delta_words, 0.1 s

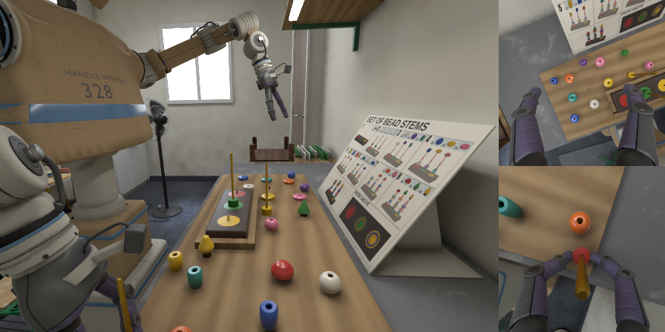R -142 270 201, 35 93 7, 20 0 -98, 23, tips 0 -21 146, 0 19 146. L 101 32 788, 33 93 -14, -40 0 -92, 126, tips 0 75 146, 0 -74 147. Base. Camera 300, -1 25 97, 100 2 0

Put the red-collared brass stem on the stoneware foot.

R up 1 close 16t500519492i500472487 L right 0 B500500500
